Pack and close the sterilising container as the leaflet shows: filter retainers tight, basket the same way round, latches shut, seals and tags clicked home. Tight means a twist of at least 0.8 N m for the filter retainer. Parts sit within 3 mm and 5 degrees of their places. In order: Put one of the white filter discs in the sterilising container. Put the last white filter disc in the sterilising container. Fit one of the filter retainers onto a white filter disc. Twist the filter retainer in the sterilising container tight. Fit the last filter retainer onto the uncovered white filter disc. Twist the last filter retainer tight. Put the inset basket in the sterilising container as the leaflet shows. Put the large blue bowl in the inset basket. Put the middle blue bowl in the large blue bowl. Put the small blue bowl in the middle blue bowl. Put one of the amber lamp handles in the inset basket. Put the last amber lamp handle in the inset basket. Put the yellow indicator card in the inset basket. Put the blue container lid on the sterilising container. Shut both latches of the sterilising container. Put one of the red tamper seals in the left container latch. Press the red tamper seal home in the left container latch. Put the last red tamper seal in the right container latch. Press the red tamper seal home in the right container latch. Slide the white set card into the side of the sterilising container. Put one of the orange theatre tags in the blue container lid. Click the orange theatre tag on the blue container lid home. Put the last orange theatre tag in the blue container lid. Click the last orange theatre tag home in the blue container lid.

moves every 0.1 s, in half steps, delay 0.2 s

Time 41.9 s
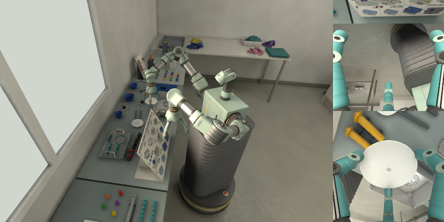C538 R476734579499600500498500600096t500446647i550528647m451528647e528648615 L514701458500600500464500593142t500582647i571459647m429459647e563659410

R576428469500432498500e539494524
R558446479500448498500
R539462484500464498500
R524478490500480498500
hold
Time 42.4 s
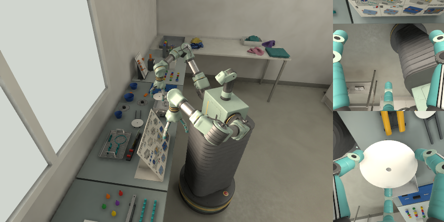C538 R492719572499600500447499585096t500446647i550528647m451528647e540642620 L514701458500600500464500593142t500582647i571459647m429459647e562659410

hold
hold
R502498500
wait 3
Re489514508
R500496500e483526516
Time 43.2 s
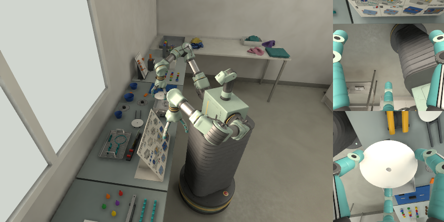C538 R494717571500600500442500582096t500446647i550528647m451528647e542642620 L514701458500600500464500593142t500582647i571459647m429459647e562659410

Re481528517
hold
R502496500
R504496499500500500500
R504496499
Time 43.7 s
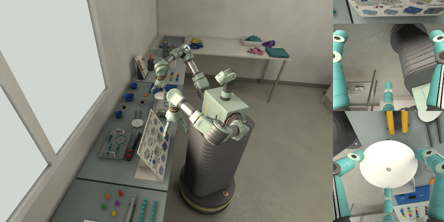C538 R493717571500600500442500582096t500446647i550528647m451528647e540646623 L514701458500600500464500593142t500582647i571459647m429459647e563659410

hold
R504502503
R508514515500496500500
R513532530500492500500
R518556551500488500500
R524574567500484500500
R526584577500480502500
